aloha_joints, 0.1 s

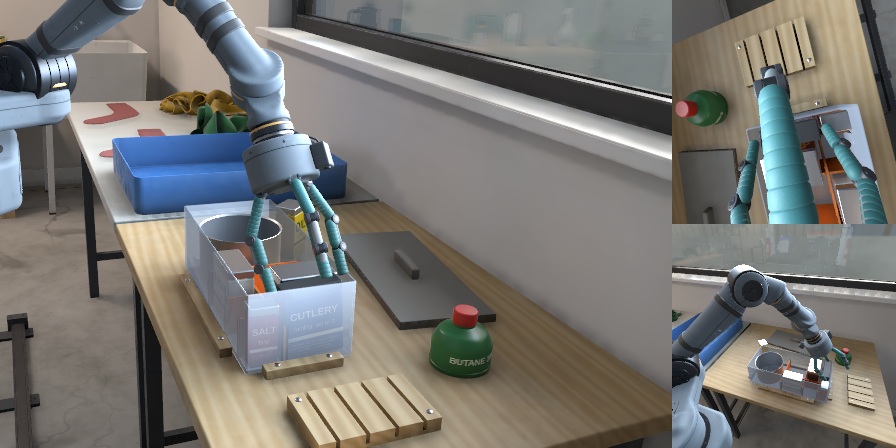R joints -32 77 45 93 -53 24 53, 522 -352 137, 14 -50 -86, -90 -43 11, 112. Torso joints 782. Base. Camera 166 -1205 554, 39 86 -34, 92 -39 5
[-0.567, 1.351, 0.778, 1.630, -0.923, 0.415, 0.930, 0.88, 0.782, 0.000, 0.000, 0.000]

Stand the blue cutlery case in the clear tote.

[-0.576, 1.377, 0.768, 1.650, -0.907, 0.371, 0.939, 0.88, 0.782, 0.000, 0.000, 0.000]
